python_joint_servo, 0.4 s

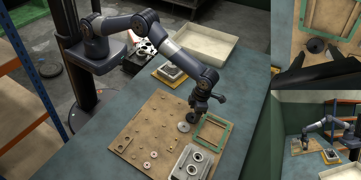R joints 4 73 34 0 73 -37, 710 -50 58, -1 0 -100, 54 -84 -1, 75. Torso joints 520. Base. Camera 800 -662 811, -39 56 -73, 82 58 0
arm.servo_j([0.077, 1.278, 0.592, -0.001, 1.281, -0.645])
arm.gripper.move(0.075)
torso.move(0.520)
base.move(0.000, 0.000, 0.000)

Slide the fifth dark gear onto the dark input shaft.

arm.servo_j([0.076, 1.284, 0.603, -0.002, 1.256, -0.644])
